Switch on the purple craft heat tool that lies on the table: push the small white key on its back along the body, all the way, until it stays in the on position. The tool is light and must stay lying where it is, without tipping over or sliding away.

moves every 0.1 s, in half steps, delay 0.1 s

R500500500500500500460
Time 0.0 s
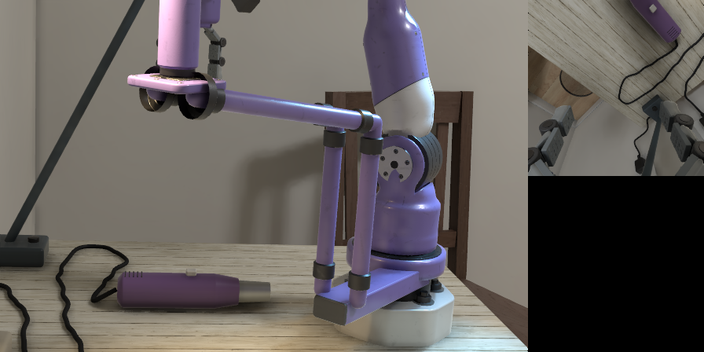C513 R477535540500600500438500421082

R502508490500510500460
R504522475500524500460
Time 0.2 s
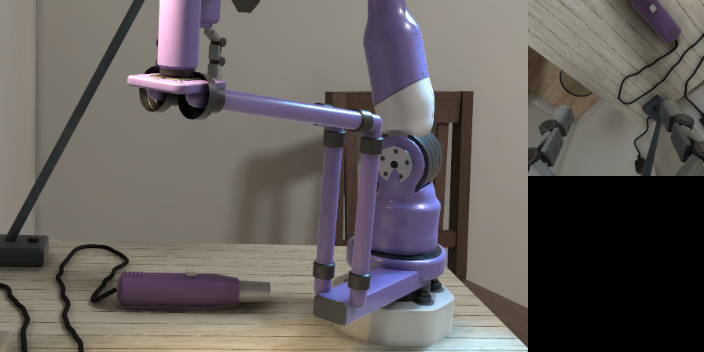C513 R477535539500600500437500422082

R506540456500530500500
R509554441500532500500
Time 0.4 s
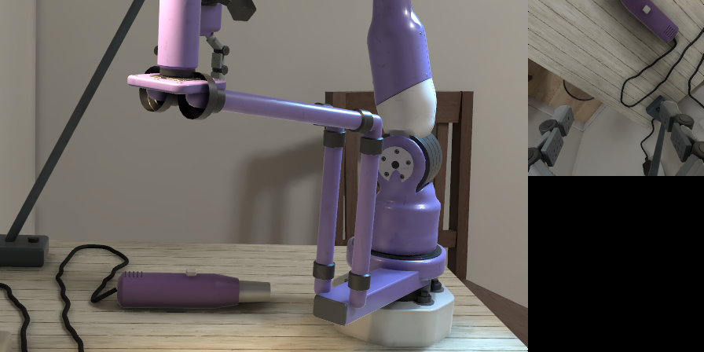C513 R478540534500600500427500431073

R509560435500534500460
R507564437499534501460
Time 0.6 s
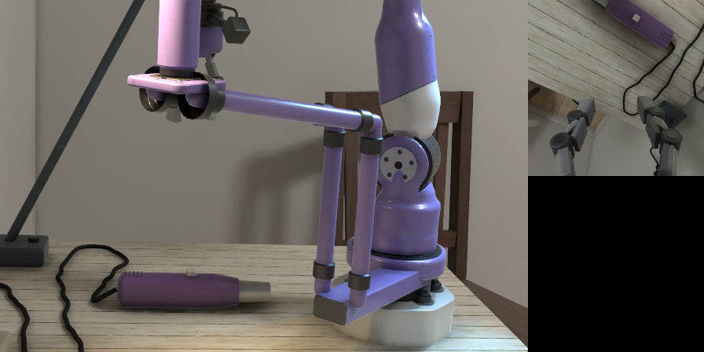C513 R479545529500600501421501439041

R509568441497534500460
R510570442497534500460
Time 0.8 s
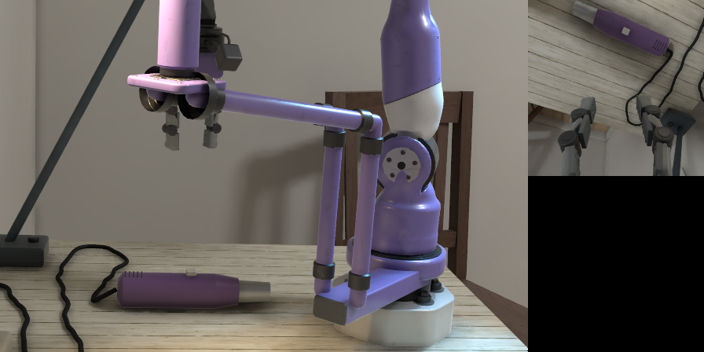C513 R480553522500600501413500450042

R507574445499534501460
R505576449499534501464
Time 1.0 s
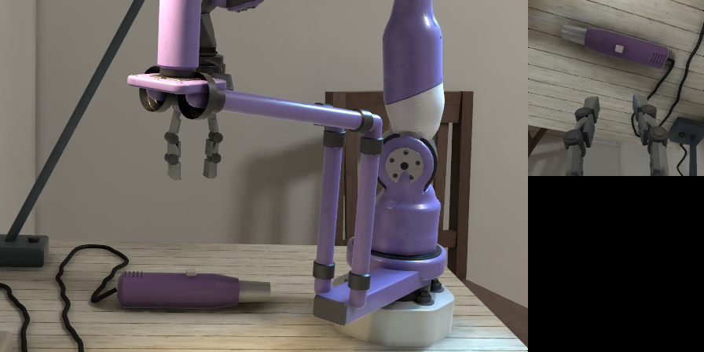C513 R481561516500600501408501462026

R505568461497534500500
R504552472497532500500
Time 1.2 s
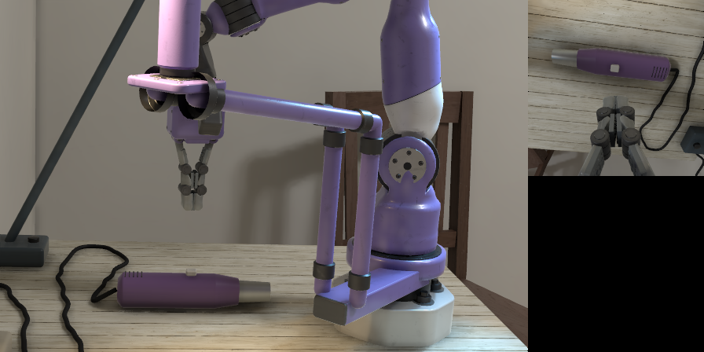C513 R482569511500600501403500474000

R502532485499524501500
R500512494
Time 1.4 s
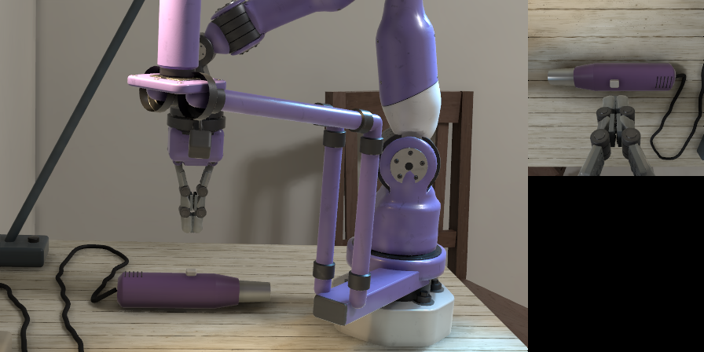C513 R482574508500600500401500485000

hold
hold
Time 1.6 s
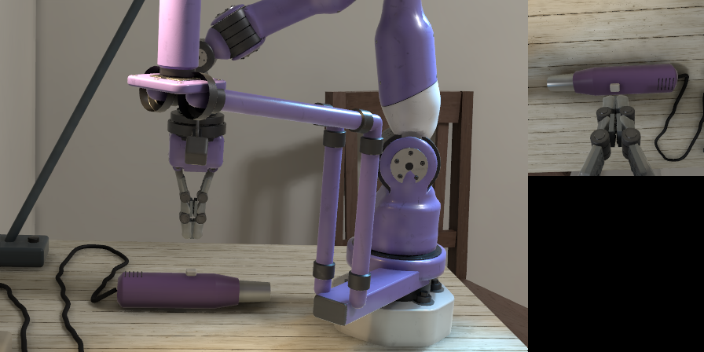C513 R482575508500600500401500488000

hold
R500500500
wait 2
R500522508
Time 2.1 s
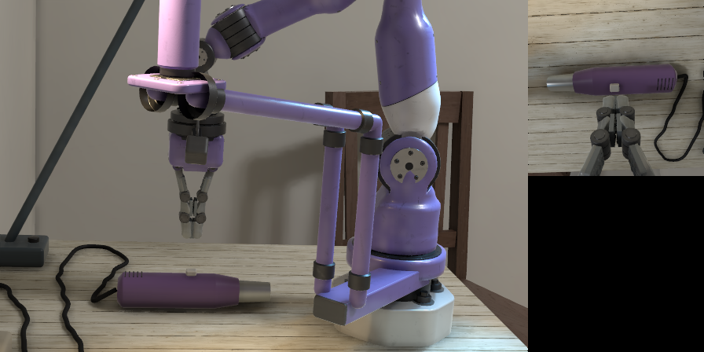C513 R482575508500600500401500488000

R501542516
R501546513
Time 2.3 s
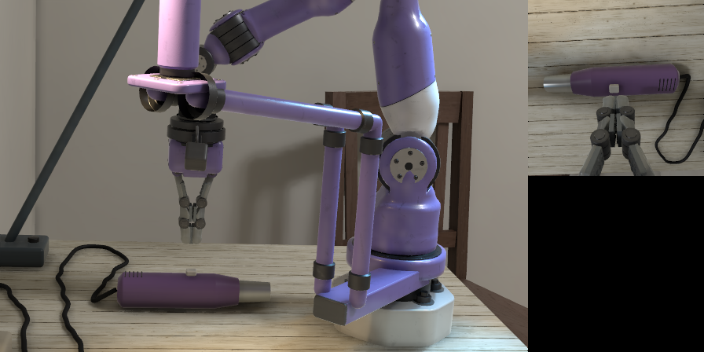C513 R482578509500600500401500488000

R501540507
R501532501
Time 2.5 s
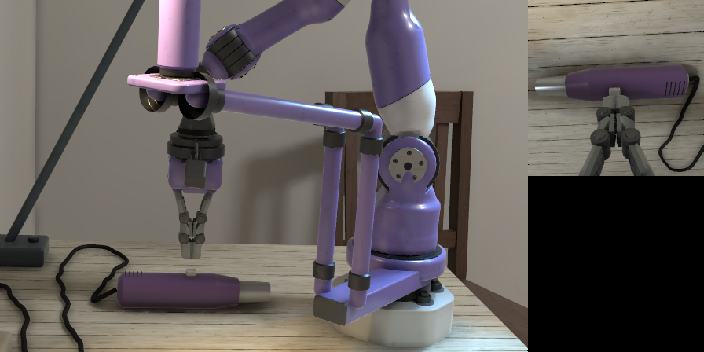C513 R482583510500600500401500488000

R501522501
R504512502
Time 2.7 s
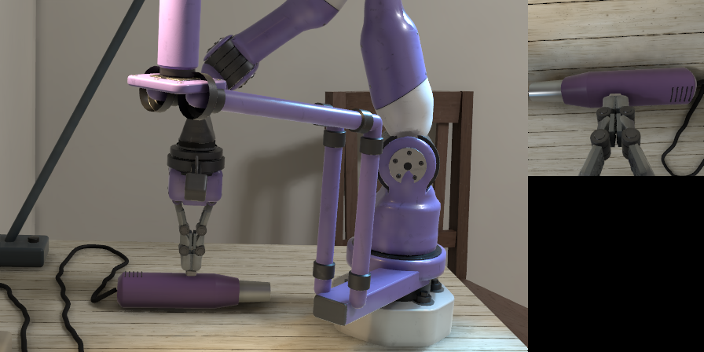C513 R482586511500600500401500488000

R508510500
R511510501
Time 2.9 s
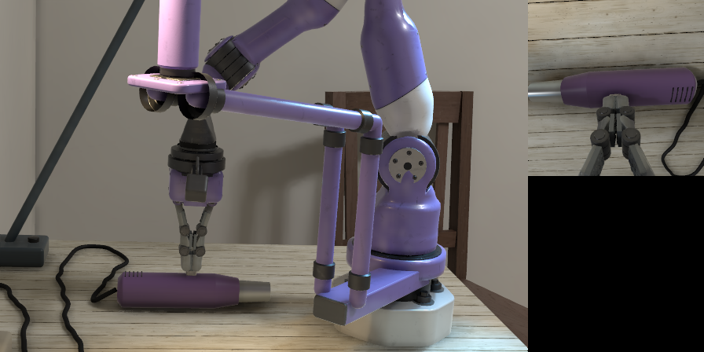C513 R482586511499600500401499488000

R514510501
R514510501
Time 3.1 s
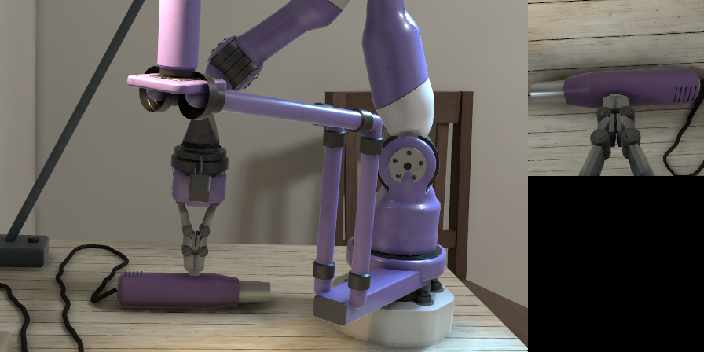C513 R483586511499600500401499488000

R511510501
R508510500
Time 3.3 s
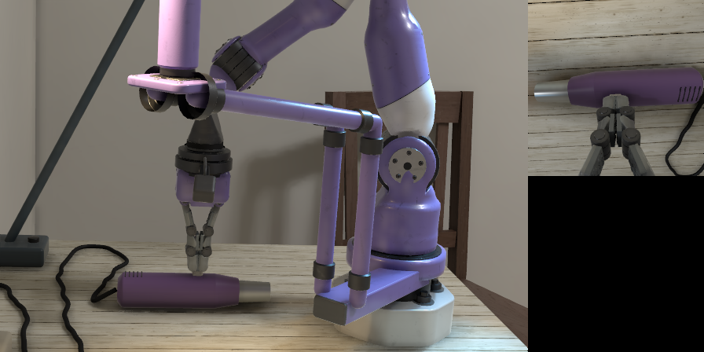C513 R484586511499600500401499488000

hold
hold
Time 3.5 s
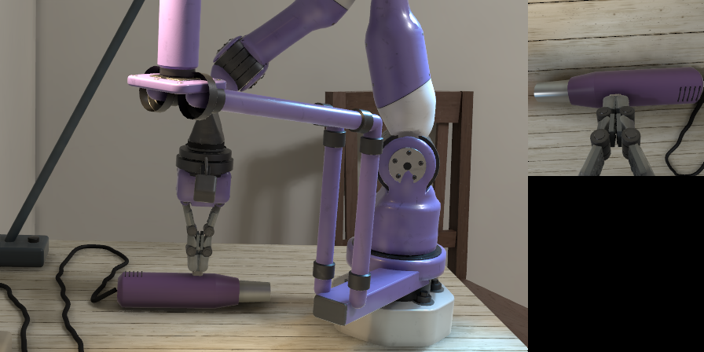C513 R484586511498600500401498488000

R508496500
R508480500500500497540
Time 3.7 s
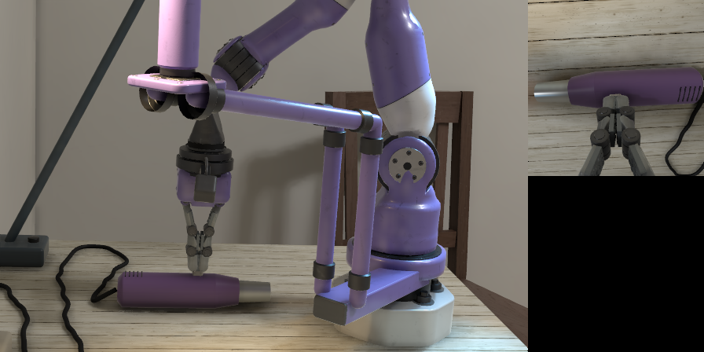C513 R485586511499600500401499488000

R503452500499500499540
R500430500499500499540
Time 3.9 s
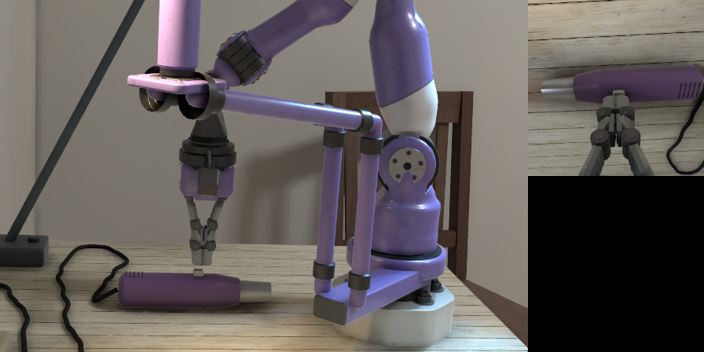C513 R485581511500600500401499488000

R499416501501500499540
R500410500501500499540
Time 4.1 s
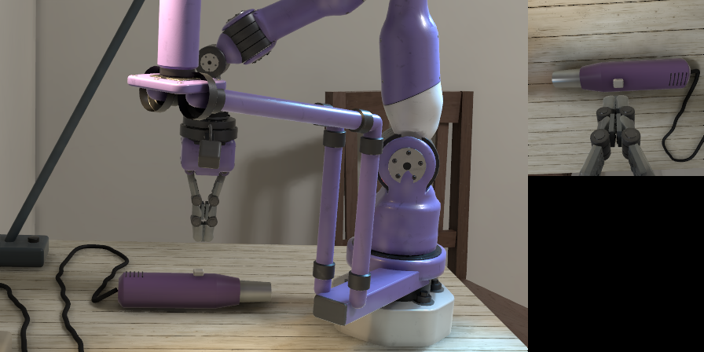C513 R485574511500600500401500488001

R500422500500500500540
R500442500500500500540
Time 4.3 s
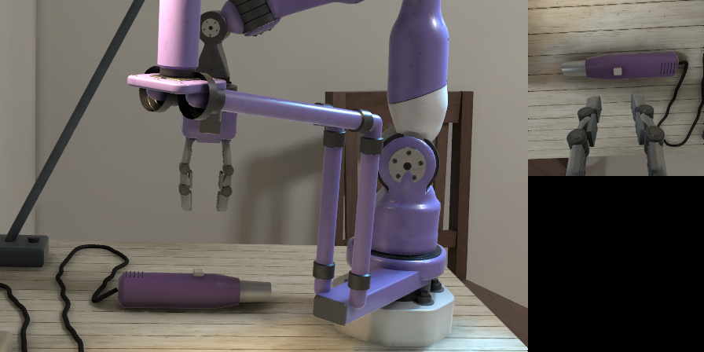C513 R485565511500600500401500488040

R500468500499500499540
R500490500499500499540
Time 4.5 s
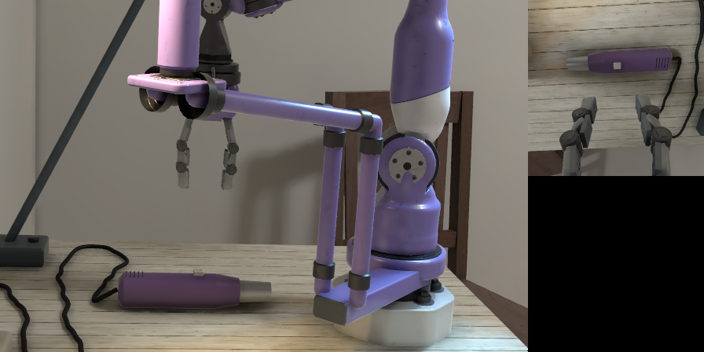C513 R485559511499600500401500488040

R500500500500500500538
hold
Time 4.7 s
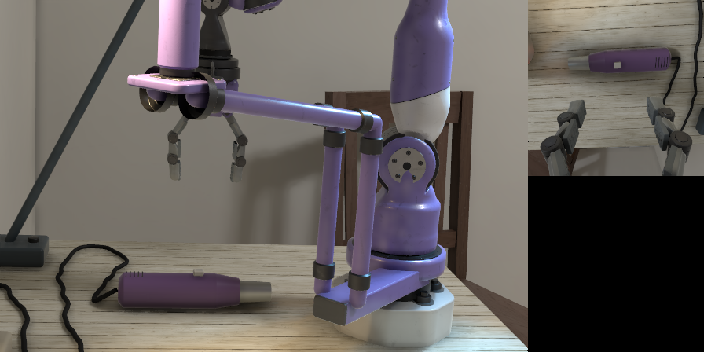C513 R485559511500600500401500488072

hold
hold
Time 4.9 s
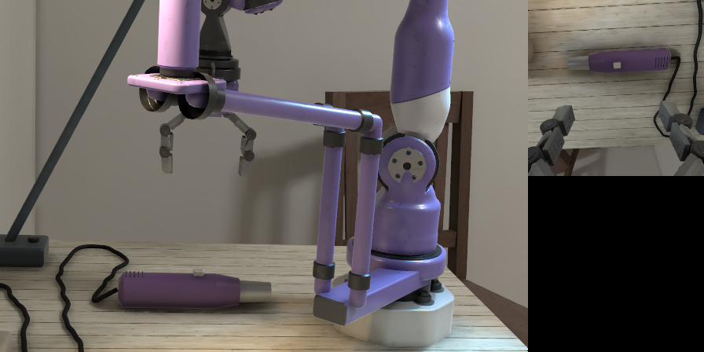C513 R485559511500600500401500488082

hold
hold
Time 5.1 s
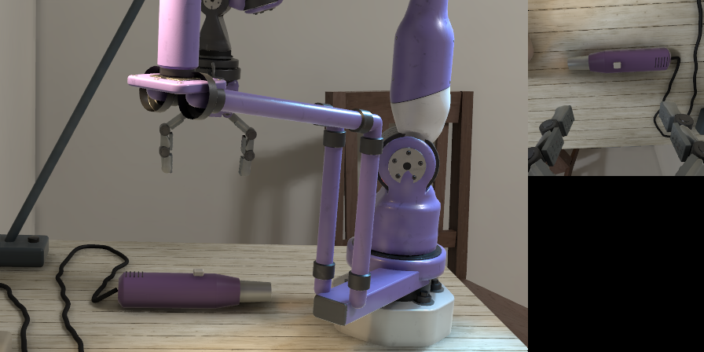C513 R485559511500600500401500488082

hold
hold
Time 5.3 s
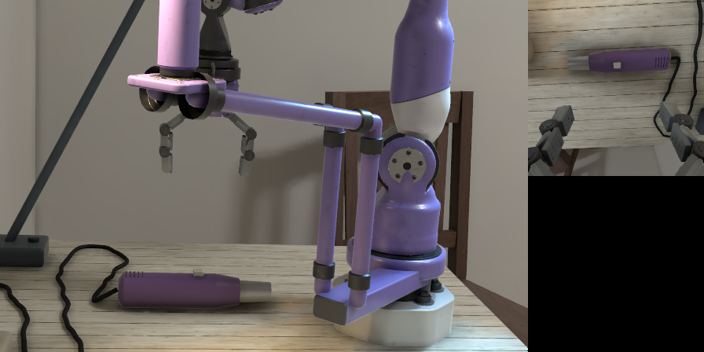C513 R485559511500600500401500488082

hold
hold
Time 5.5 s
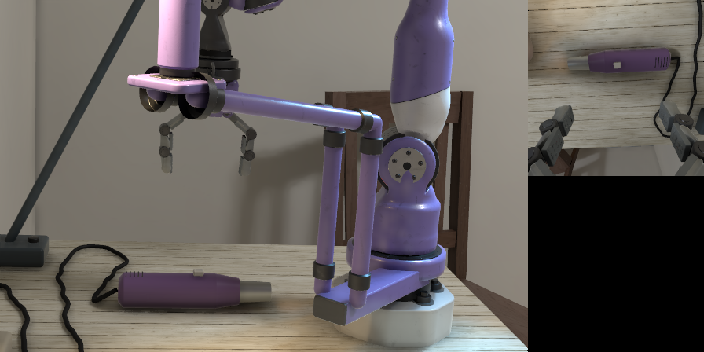C513 R485559511500600500401500488082

hold
hold
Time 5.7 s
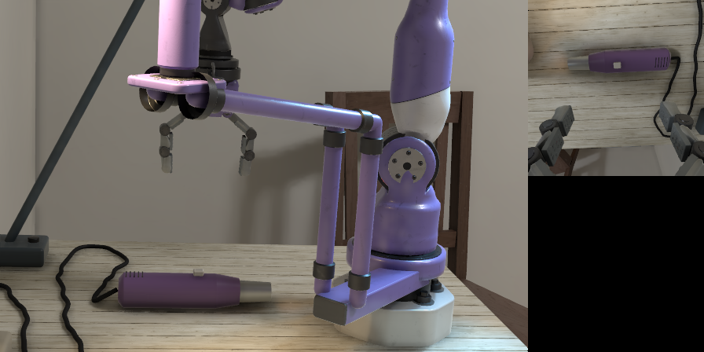C513 R485559511500600500401500488082

hold
hold
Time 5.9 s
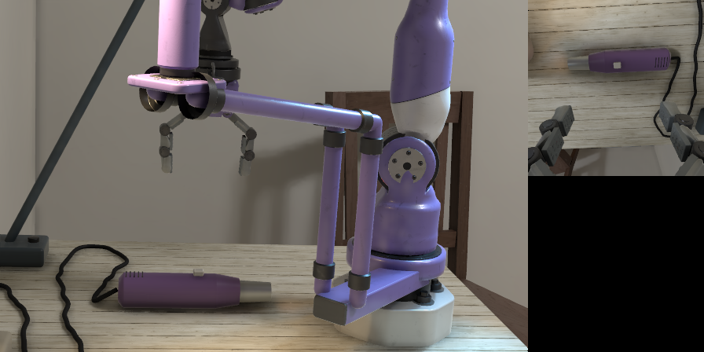C513 R485559511500600500401500488082

hold
hold
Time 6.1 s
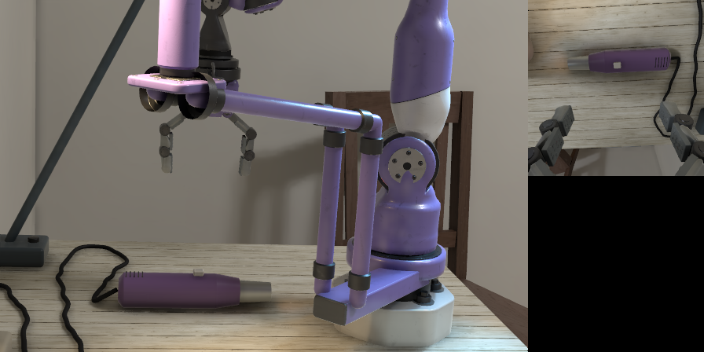C513 R485559511500600500401500488082

hold
hold
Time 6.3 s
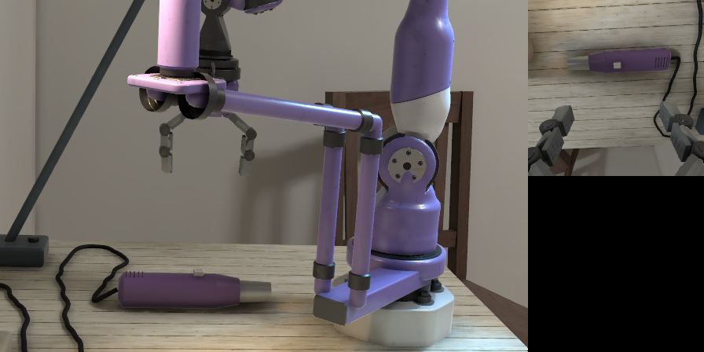C513 R485559511500600500401500488082

done
